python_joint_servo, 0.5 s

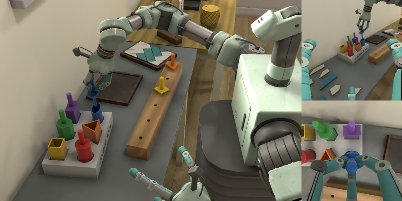R joints 104 37 -88 97 -133 108 -31, 594 -190 225, 39 -2 -92, -51 -84 -20, 14, tips 0 -15 146, 13 7 146, -12 8 146. L joints -32 64 57 143 -75 48 -102, 343 262 301, 63 -77 -14, -69 -63 35, 142, tips 0 82 147, 71 -41 147, -71 -41 147. Torso joints 402. Base. Camera 332 760 943, 4 -77 -64, -100 -4 -2
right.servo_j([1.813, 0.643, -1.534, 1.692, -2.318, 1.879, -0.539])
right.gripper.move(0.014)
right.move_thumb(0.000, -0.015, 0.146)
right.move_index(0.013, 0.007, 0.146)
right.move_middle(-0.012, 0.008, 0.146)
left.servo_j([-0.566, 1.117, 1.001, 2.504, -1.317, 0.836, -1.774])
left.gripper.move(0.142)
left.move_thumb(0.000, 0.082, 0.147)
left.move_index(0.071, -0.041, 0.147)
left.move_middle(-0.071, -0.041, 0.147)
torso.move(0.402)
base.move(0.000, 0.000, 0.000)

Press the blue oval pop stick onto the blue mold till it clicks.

right.servo_j([1.707, 0.678, -1.542, 1.783, -2.400, 1.788, -0.437])
right.gripper.move(0.000)
right.move_thumb(0.000, -0.007, 0.142)
right.move_index(0.003, 0.001, 0.140)
right.move_middle(-0.002, 0.001, 0.140)
left.servo_j([-0.566, 1.118, 1.000, 2.503, -1.317, 0.835, -1.774])
